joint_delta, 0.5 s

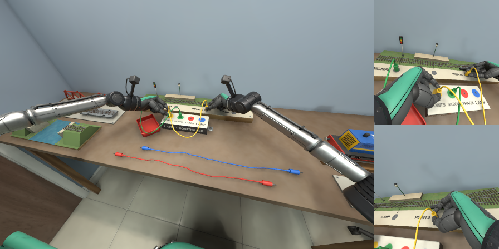R joints 74 19 -65 74 48 -40 80, 694 71 53, 9 76 -65, 99 -15 -5, 1, tips 12 37 123, 16 62 126, 7 45 63, -10 43 56, -22 42 51. L joints 102 73 -103 98 112 -24 40, 607 241 65, 7 -76 -65, -98 -19 11, 2, tips 10 -35 123, 16 -60 126, 7 -45 63, -10 -43 57, -22 -41 51. Torso joints 170. Base. Head 15 31. Camera 184 23 417, 70 22 -68, 25 -97 -6

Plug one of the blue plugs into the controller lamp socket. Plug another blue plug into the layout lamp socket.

R519586539609549431493512t502490502i499505500m500499507r500499504l501498505 L533569559509543394461511t504508501i500493499m500501507r500501504l500502505 B500500500
